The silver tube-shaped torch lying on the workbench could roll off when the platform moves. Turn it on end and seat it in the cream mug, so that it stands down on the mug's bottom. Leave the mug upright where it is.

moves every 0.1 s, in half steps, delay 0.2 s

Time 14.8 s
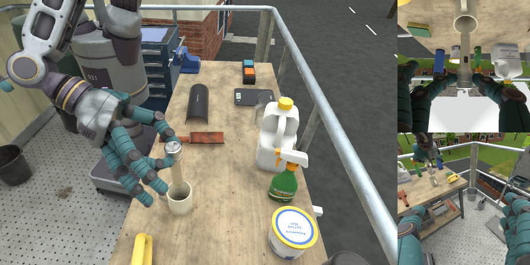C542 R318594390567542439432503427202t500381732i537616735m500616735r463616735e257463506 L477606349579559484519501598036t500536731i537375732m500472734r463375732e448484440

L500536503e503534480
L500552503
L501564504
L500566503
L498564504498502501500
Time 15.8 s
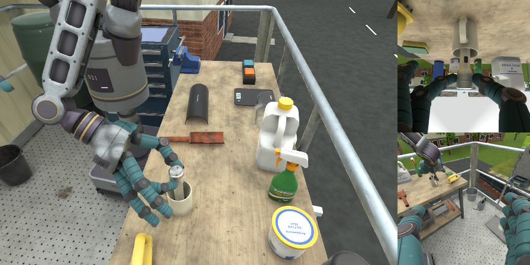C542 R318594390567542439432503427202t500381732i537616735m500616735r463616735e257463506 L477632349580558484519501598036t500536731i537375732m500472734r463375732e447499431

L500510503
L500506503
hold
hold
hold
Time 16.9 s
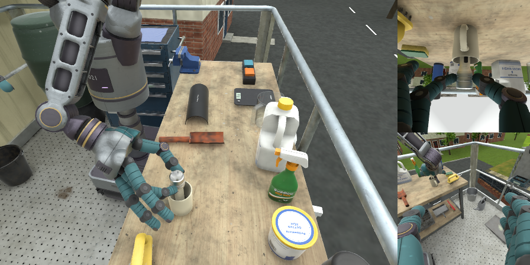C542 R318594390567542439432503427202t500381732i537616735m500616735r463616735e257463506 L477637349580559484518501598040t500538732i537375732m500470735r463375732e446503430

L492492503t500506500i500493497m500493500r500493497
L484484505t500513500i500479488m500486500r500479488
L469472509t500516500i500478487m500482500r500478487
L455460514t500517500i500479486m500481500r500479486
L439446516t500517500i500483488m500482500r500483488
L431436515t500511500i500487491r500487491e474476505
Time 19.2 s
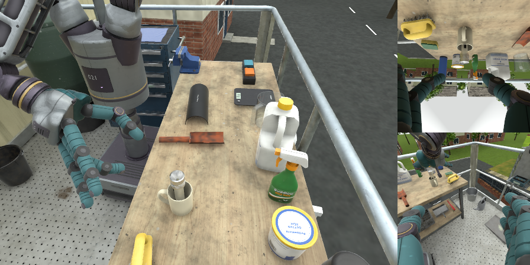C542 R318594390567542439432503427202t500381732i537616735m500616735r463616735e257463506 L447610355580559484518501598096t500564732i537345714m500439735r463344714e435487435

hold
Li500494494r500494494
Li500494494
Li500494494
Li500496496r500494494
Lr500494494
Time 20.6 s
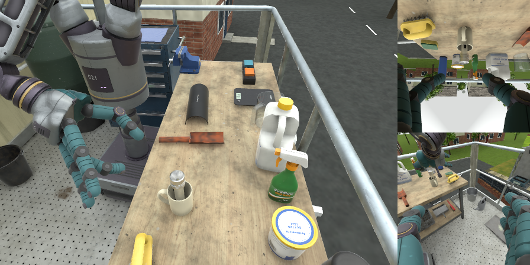C542 R318594390567542439432503427202t500381732i537616735m500616735r463616735e257463506 L447610355580559484518501598096t500564732i537346715m500439735r463340711e435487435

Li500494494
Li500494494
Li500494494
Li500493494
hold
hold
Li500495495
hold
hold
Li500494495
hold
Li500497497
done
